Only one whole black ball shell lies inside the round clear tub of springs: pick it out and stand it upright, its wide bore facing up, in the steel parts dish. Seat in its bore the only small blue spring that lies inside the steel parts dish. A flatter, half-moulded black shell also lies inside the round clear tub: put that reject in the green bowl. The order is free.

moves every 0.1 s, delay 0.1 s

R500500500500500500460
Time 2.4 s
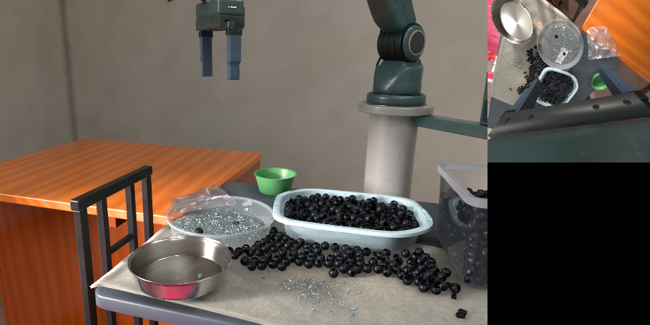C515 R488512448500600500455500589110

R501507500500503500460
R503517499500508500460
R506530498500514500500
R508540497500519500460
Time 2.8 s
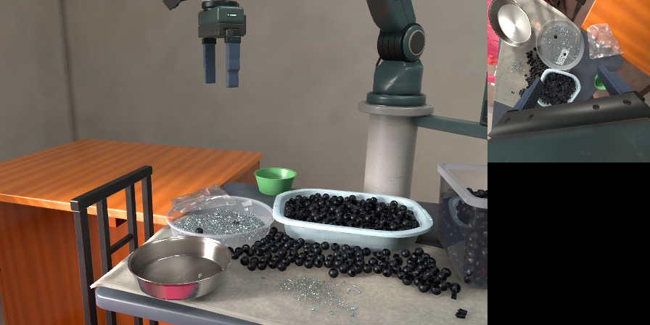C515 R489517448500600500461500592093

R509548497500522500460
R509550496500523500460
R509551496500523500462
R509551497500522500500
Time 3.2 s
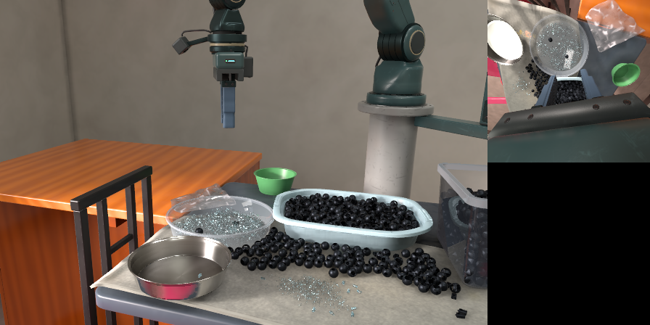C515 R493537446500600500492500600034

R508551497500521500500
R507551497499519501500
R506549498499514501500
R504544499500509500500
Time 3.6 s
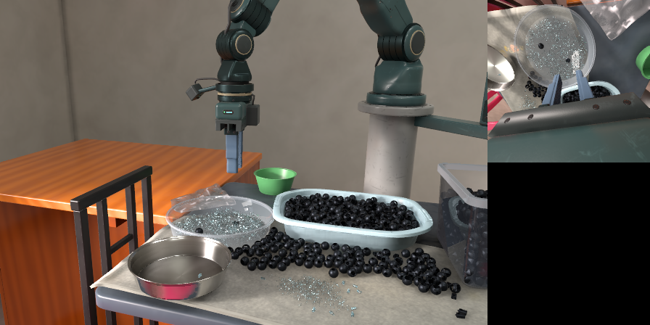C515 R496558445500600500521500598029

R501534499500504500500
R500525499
R500515500
R500506500500500500500
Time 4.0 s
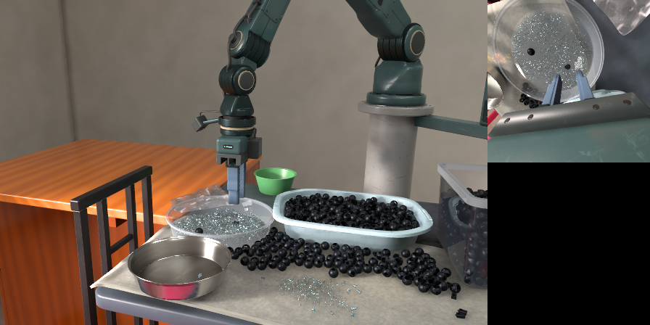C515 R497571445500600500526500597029

hold
hold
R499509500
R498518499
R498523499
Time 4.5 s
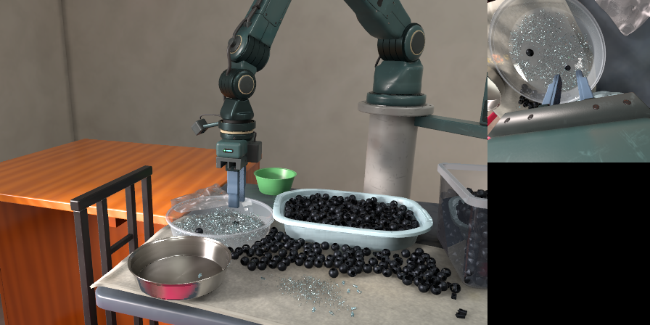C515 R496573445500600500526500597029

R499521499
R500517500
R500511500
R500506500
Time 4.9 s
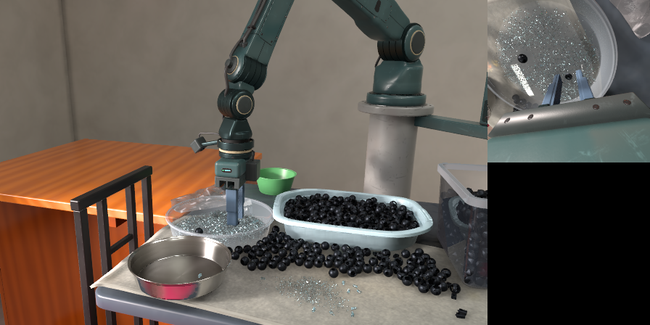C515 R496582445500600500526500597029

hold
hold
hold
R501502500500500500497
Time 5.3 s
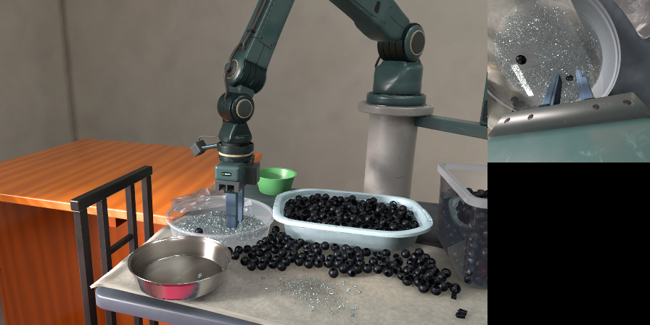C515 R496583445500600500526500597029

hold
hold
R500502501500500500496
hold
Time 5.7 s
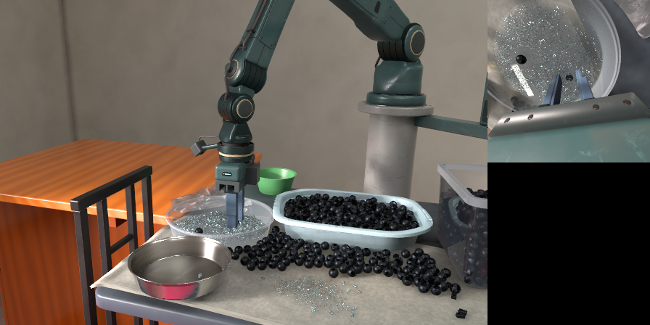C515 R496583444500600500526500597026

R501502501500500500497
hold
R501502500500500499497
hold
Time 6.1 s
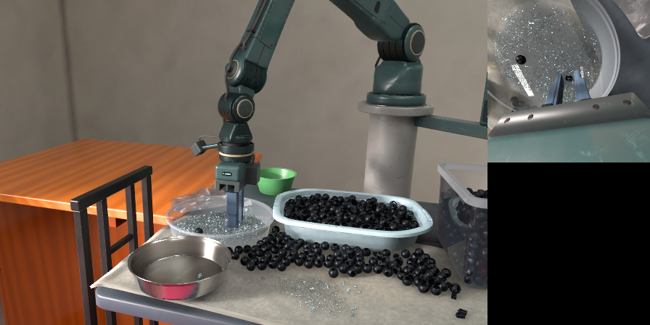C515 R496583445499600500526500597022

R500502500500500500497
hold
R501502500500500500497
hold
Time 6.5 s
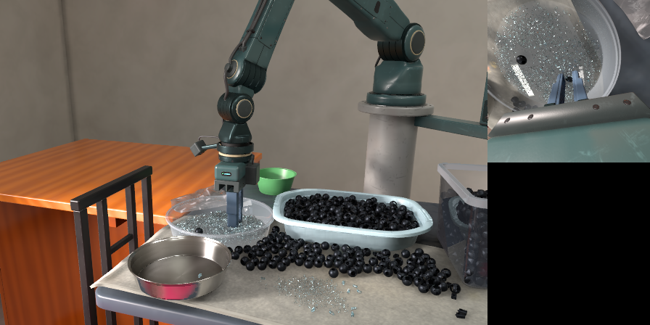C515 R496583444500600500526500597016

R501502501500500500497
hold
R501501501501500500497
hold
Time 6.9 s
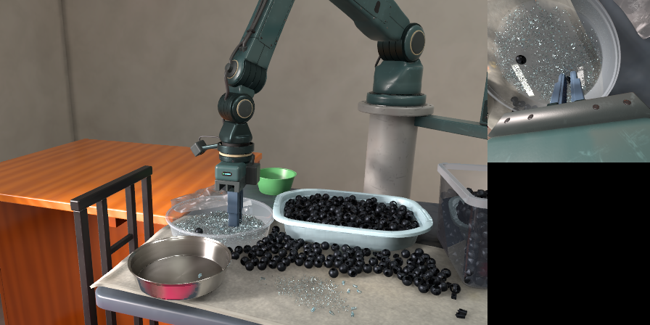C515 R496583445499600500526501597009

hold
R500502500
hold
R500501500500500499508
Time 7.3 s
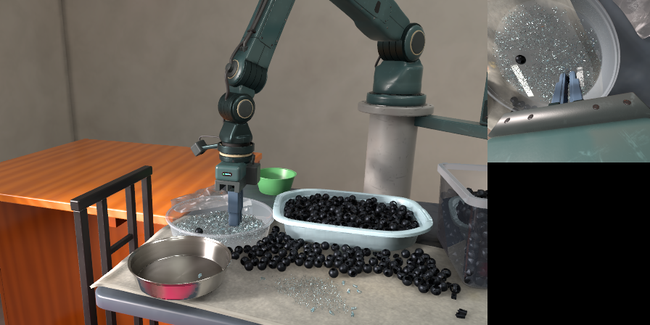C515 R496583445499600500526500597006

hold
hold
hold
hold
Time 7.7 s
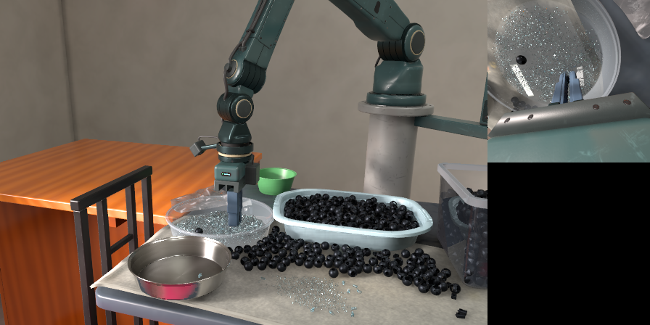C515 R496583445500600500526500597006

hold
R501488500
R502473502
R505460511500502500500
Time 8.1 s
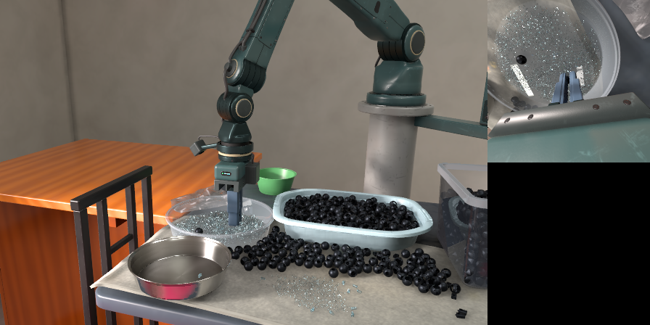C515 R496581445500600500526500597006

R509457523500505500500
R516470539500507500500
R521487551500509500500
R523498557500510500500
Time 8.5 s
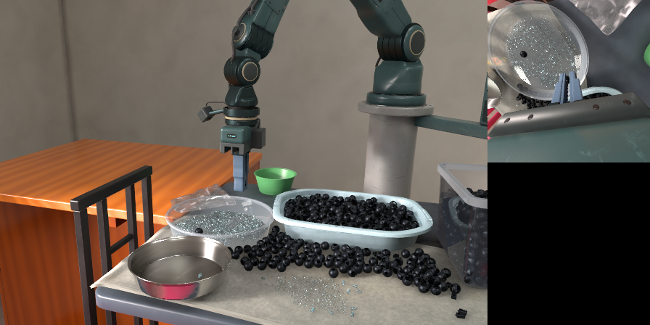C515 R500566453500600500532500595006

R523500558500511500500
R524500557501511500500
R524500557501510500500
R524502558500510500500
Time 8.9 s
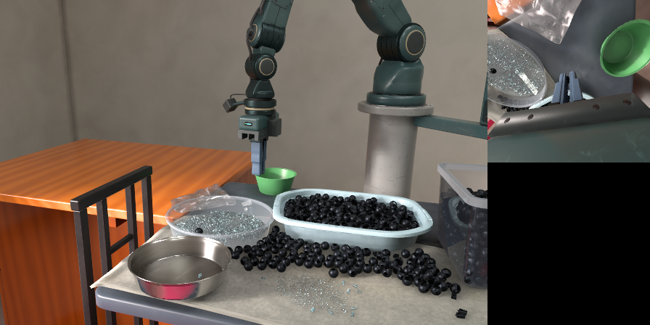C515 R509565477500600500546500589006

R522506555500510499500
R518519543501508499500
R512532528501505500500
R506536514
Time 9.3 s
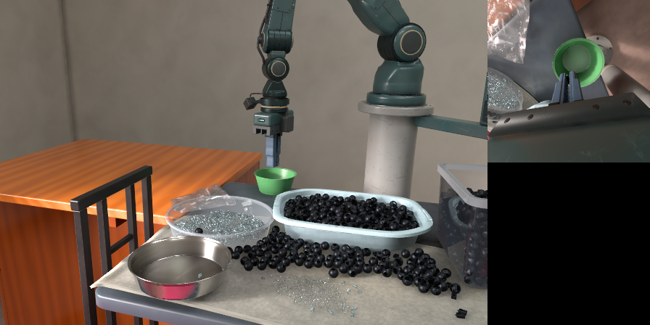C515 R518569499500600500557500582006

R502530505500501500500
R500521500
R499514499
R499507499
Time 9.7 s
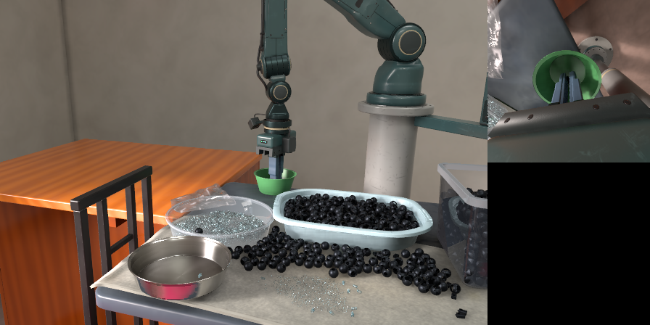C515 R520581503500600500559500581006

R500503500
R500500500
hold
hold
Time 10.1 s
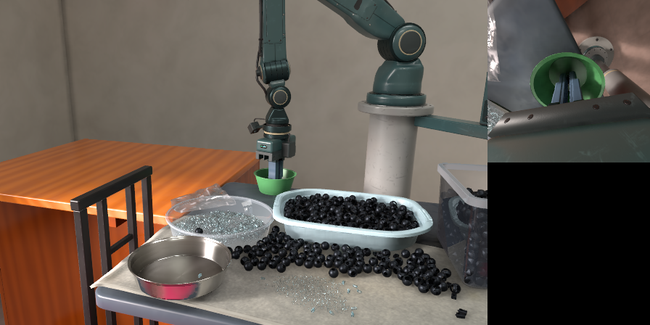C515 R520583502500600500559500581006

hold
hold
hold
hold
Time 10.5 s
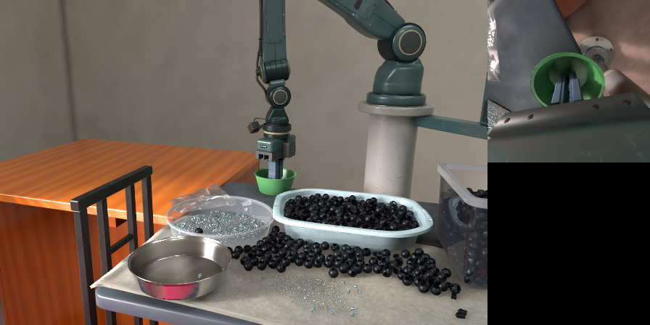C515 R520583502500600500559500581006

hold
hold
hold
hold
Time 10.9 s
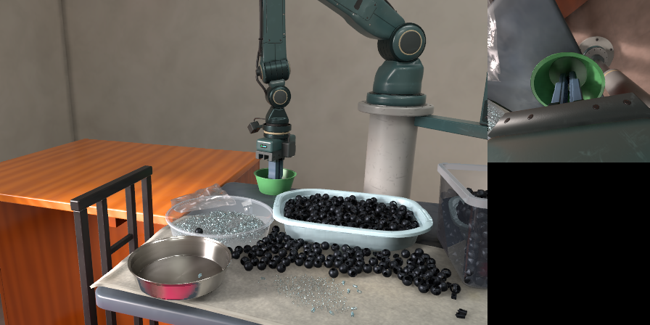C515 R520583502500600500559500581006

hold
hold
hold
hold
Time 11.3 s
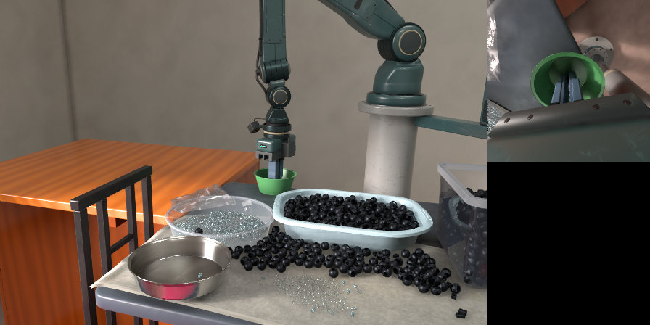C515 R520583502500600500559500581006

hold
hold
hold
hold
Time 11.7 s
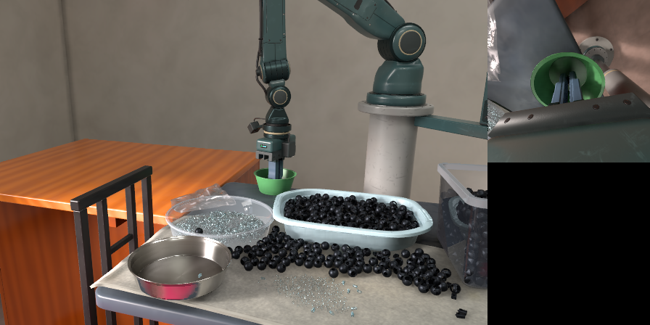C515 R520583502500600500559500581006

hold
hold
hold
hold
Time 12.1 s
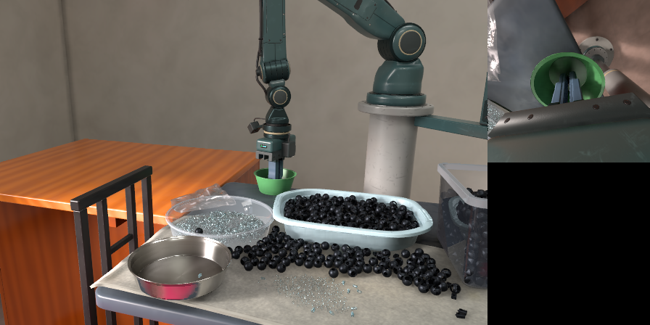C515 R520583502500600500559500581006

hold
hold
hold
hold
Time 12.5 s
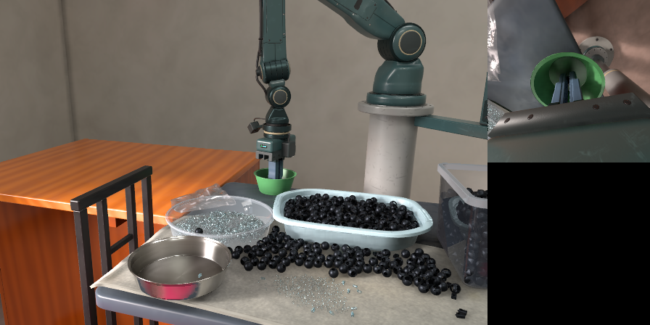C515 R520583502500600500559500581006

hold
hold
hold
hold
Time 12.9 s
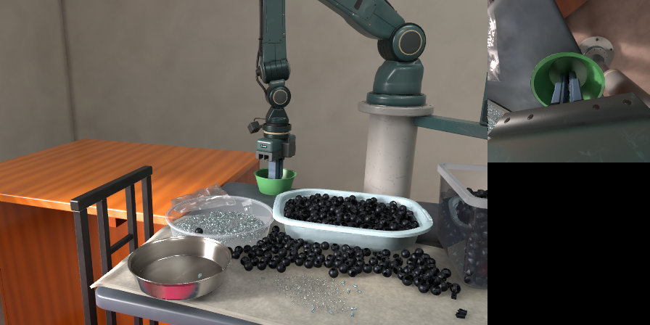C515 R520583502500600500559500581006

hold
hold
hold
hold
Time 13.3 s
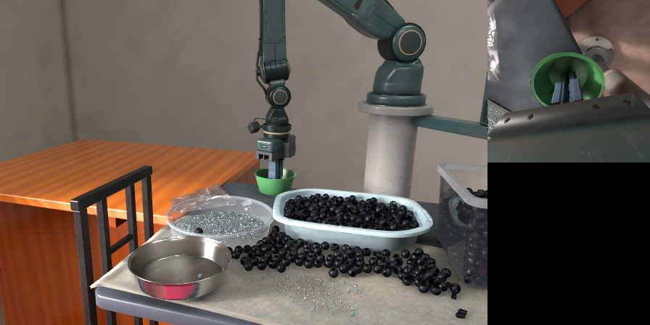C515 R520583502500600500559500581006

hold
hold
hold
hold
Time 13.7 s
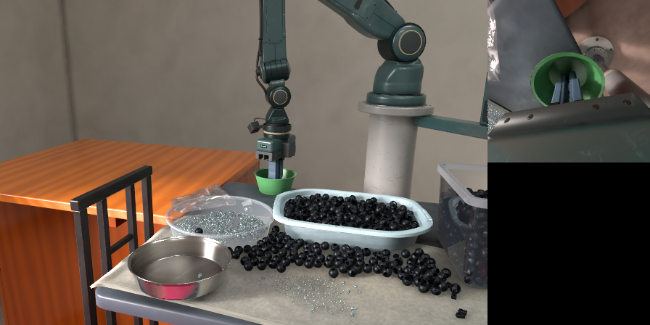C515 R520583502500600500559500581006

hold
hold
hold
hold
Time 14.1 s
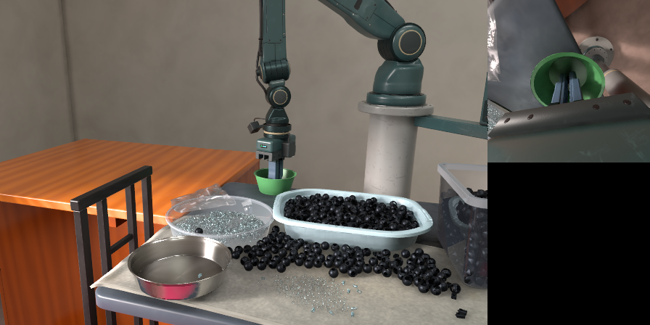C515 R520583502500600500559500581006

hold
hold
hold
hold
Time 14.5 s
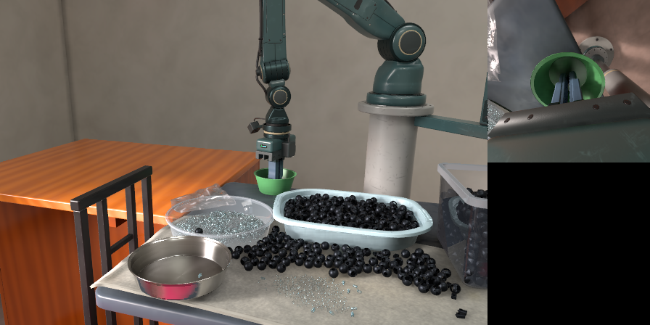C515 R520583502500600500559500581006

hold
hold
hold
hold
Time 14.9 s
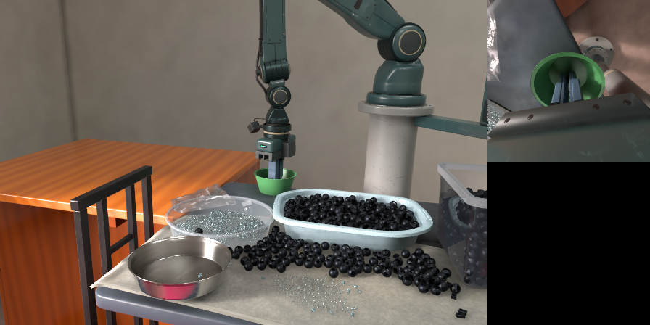C515 R520583502500600500559500581006

hold
hold
hold
hold
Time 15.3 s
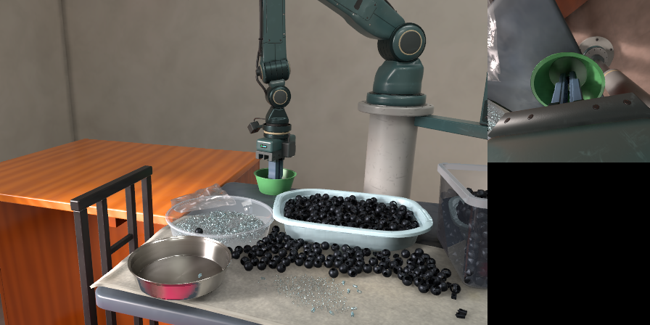C515 R520583502500600500559500581006

hold
hold
hold
hold
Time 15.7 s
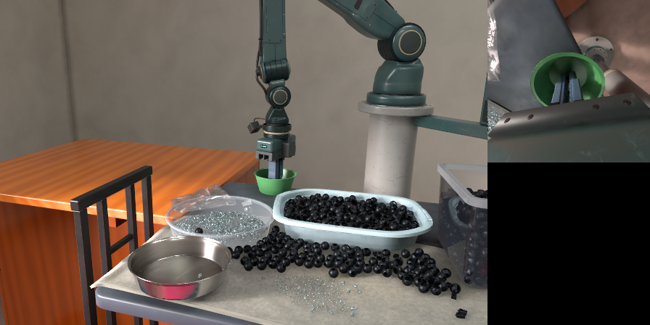C515 R520583502500600500559500581006

hold
hold
hold
hold
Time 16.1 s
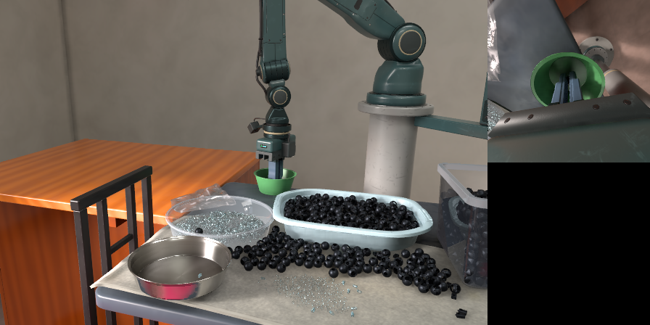C515 R520583502500600500559500581006

hold
hold
hold
hold
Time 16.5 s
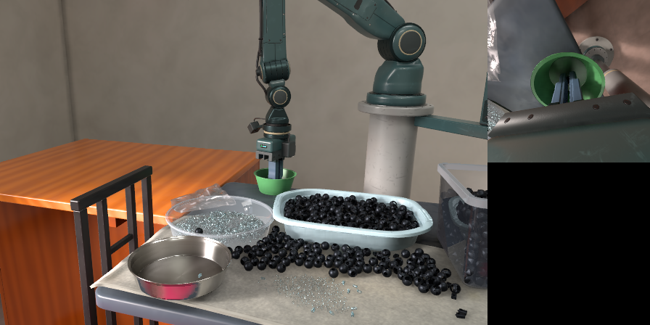C515 R520583502500600500559500581006

hold
hold
hold
hold
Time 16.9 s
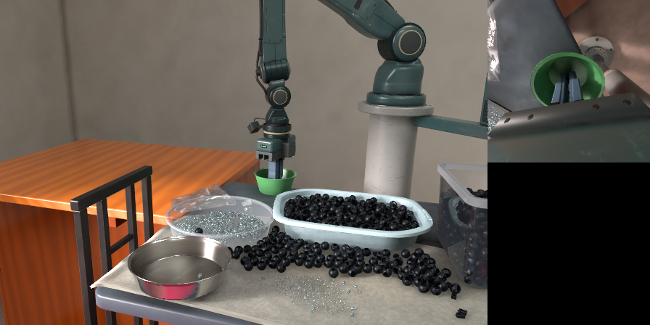C515 R520583502500600500559500581006

hold
hold
hold
hold
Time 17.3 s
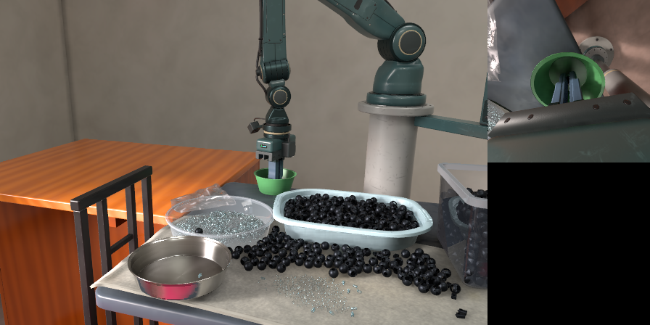C515 R520583502500600500559500581006

hold
hold
hold
hold
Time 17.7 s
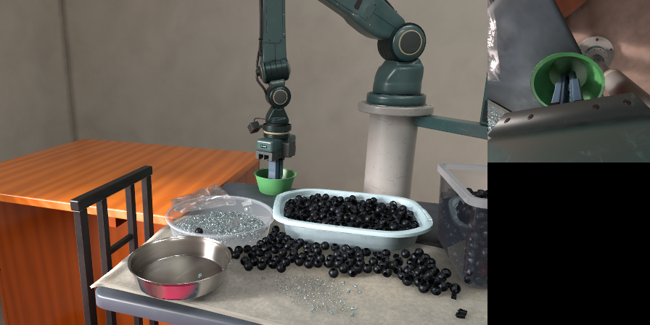C515 R520583502500600500559500581006

hold
hold
hold
hold
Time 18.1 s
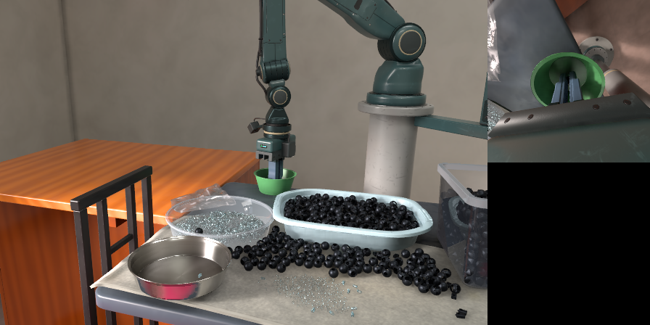C515 R520583502500600500559500581006

hold
R500490500
R500478499
R499465496
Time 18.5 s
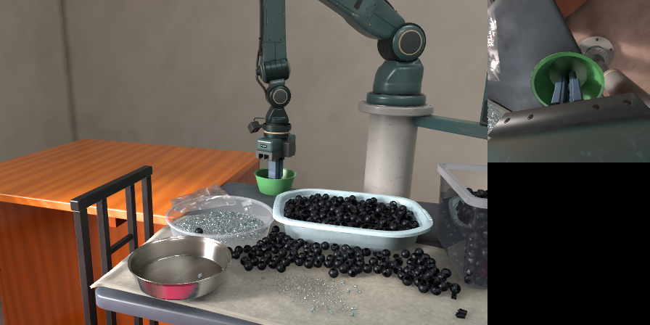C515 R520582502500600500559500581006

R497460489500501500500
R493467474500504500500
R489480460500506500500
R486492452500506500500
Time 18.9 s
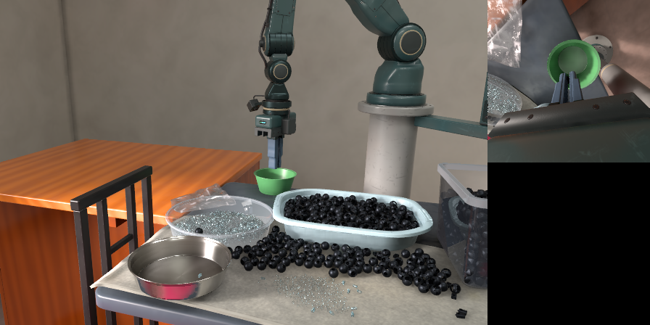C515 R518567497500600500561500579006

R485498450500506500500
R486500449499507500500
R486500449499507500500
R486501450500506500500
